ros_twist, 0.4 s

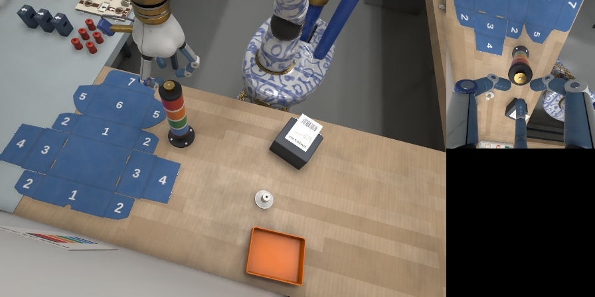R 531 -145 301, 0 -1 -100, -100 6 0, 35, tips 0 -26 133, 22 13 132, -22 13 132. Base. Camera 797 107 718, -37 -14 -92, -46 88 5

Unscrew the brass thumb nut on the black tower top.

twist: {linear: {x: 0.003, y: -0.002, z: -0.097}, angular: {x: 0.00, y: 0.00, z: 0.00}}
gripper: {position: 0.035}
thumb: {thumb_x: 0.000, thumb_y: 0.000, thumb_z: 0.000}
index: {index_x: 0.000, index_y: 0.000, index_z: 0.000}
middle: {middle_x: 0.000, middle_y: 0.000, middle_z: 0.000}
cmd_vel: {linear: {x: 0.000, y: 0.000}, angular: {z: 0.000}}
